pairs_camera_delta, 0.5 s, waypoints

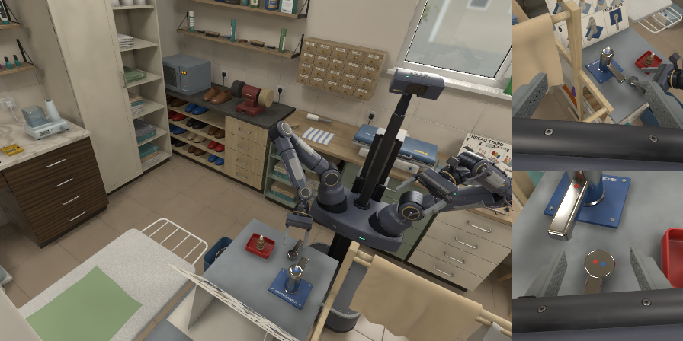R 165 314 1182, -22 93 -28, -97 -19 13, 71. L 517 99 917, -84 54 3, -34 -57 75, 110. Base. Camera 993, 9 -81 -58

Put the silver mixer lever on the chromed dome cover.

R: position x=-7 y=+49 z=+19 rotation rx=+0.0 ry=+0.0 rz=-0.1 | L: position x=-1 y=+0 z=+0 | base forward=+0 left=+0 turn_left=+0.0
